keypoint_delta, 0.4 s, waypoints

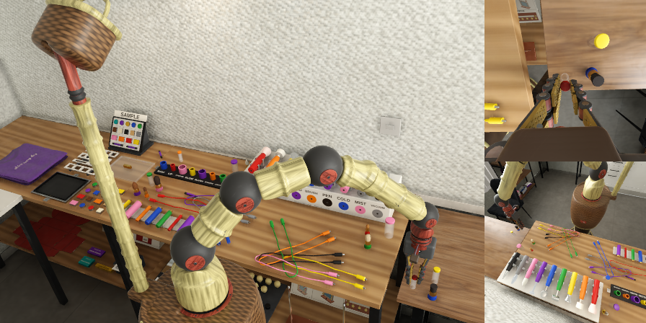R 442 1291 1096, -1 100 0, 89 1 -45, 18. Base. Camera 1319, -6 57 82, 99 11 0

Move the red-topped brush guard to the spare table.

R497520500506500498498500502 B500499500
